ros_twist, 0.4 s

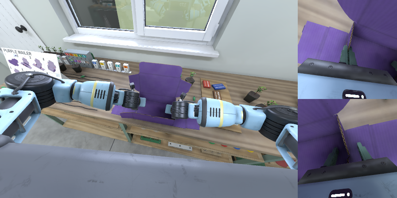R 506 -123 18, 52 -7 -85, -13 -99 0, 59. L 529 108 47, 54 0 -84, -1 -100 -1, 2. Base. Head 5 52. Camera 158 7 562, 62 5 -78, 9 -100 0

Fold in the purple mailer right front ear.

right_twist: {linear: {x: 0.000, y: 0.000, z: 0.000}, angular: {x: 0.00, y: 0.00, z: -0.01}}
right_gripper: {position: 0.013}
left_twist: {linear: {x: 0.000, y: 0.001, z: -0.001}, angular: {x: 0.00, y: 0.01, z: 0.01}}
left_gripper: {position: 0.000}
cmd_vel: {linear: {x: 0.000, y: 0.000}, angular: {z: 0.000}}
head: {pan: 0.00, tilt: 0.00}
